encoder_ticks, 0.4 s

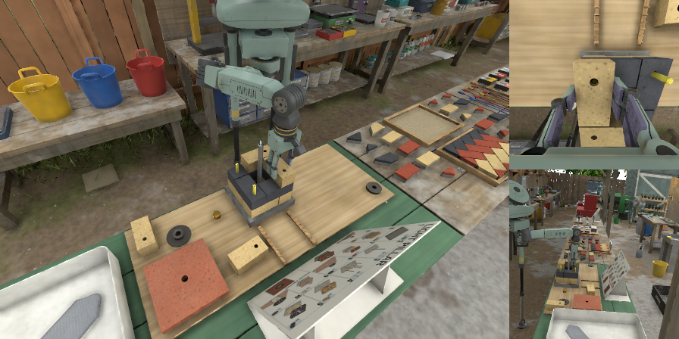R joints 50 112 -85 88 -68 96 16, 761 -24 172, 0 0 -100, 41 -91 0, 54. Torso joints 618. Base. Camera 1303 -182 715, -70 9 -70, 12 99 1
2612,3317,1082,3051,1270,3137,2232,54,618,0,0,2048

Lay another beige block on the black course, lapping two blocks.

2613,3317,1083,3052,1270,3136,2232,69,618,0,0,2048
